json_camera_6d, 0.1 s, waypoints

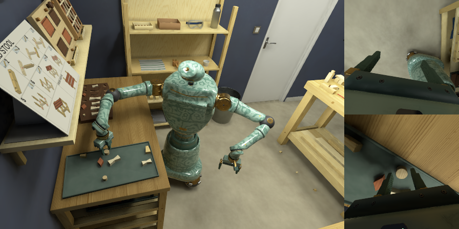R -401 217 1206, -8 76 64, 46 -54 70, 47. L 395 390 1403, -8 76 64, -96 -23 15, 110. Base. Camera 1869, 8 -76 -64
{"right": {"position": [-0.401, 0.217, 1.206], "rotation": [-0.885, -0.348, 0.308, 0.459, -0.545, 0.702], "gripper": 0.047}, "left": {"position": [0.395, 0.390, 1.403], "rotation": [-0.260, 0.607, -0.751, -0.962, -0.225, 0.151], "gripper": 0.110}, "base": [0.000, 0.000, 0.000]}

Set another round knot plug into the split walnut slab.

{"right": {"position": [-0.401, 0.221, 1.209], "rotation": [-0.884, -0.352, 0.307, 0.460, -0.543, 0.703], "gripper": 0.047}, "left": {"position": [0.396, 0.390, 1.402], "rotation": [-0.260, 0.607, -0.751, -0.962, -0.225, 0.151], "gripper": 0.110}, "base": [0.001, 0.000, 0.001]}
